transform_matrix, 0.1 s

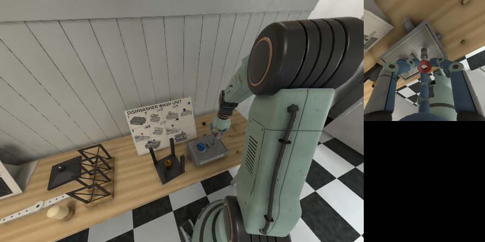R 321 -232 163, 0 0 -100, -96 -29 0, 26, tips 0 -20 146, 18 10 146, -19 11 146. Base. Camera 42 169 724, 61 -35 -71, -50 -86 0
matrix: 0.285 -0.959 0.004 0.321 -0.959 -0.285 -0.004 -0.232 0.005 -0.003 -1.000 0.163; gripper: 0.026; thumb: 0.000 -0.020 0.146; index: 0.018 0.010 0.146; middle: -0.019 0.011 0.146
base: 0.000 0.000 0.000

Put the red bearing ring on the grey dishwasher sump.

matrix: 0.284 -0.959 0.005 0.321 -0.959 -0.284 -0.004 -0.232 0.005 -0.003 -1.000 0.160; gripper: 0.011; thumb: 0.000 -0.015 0.144; index: 0.011 0.007 0.143; middle: -0.011 0.006 0.143
